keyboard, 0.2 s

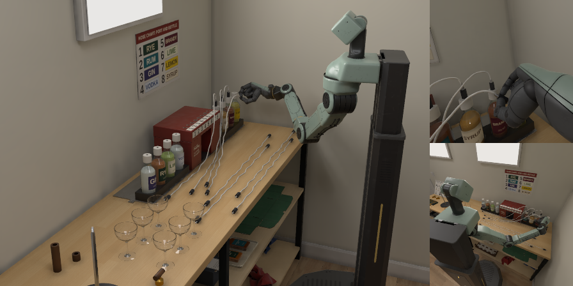R 142 929 3018, -83 55 -6, -34 -41 84, 1, tips 22 41 128, 24 69 131, 8 54 76, -14 52 67. Base. Camera 1125, 0 37 93, 100 0 0

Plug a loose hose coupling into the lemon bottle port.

> a4 r15 w21 k4 e3 j6 x1
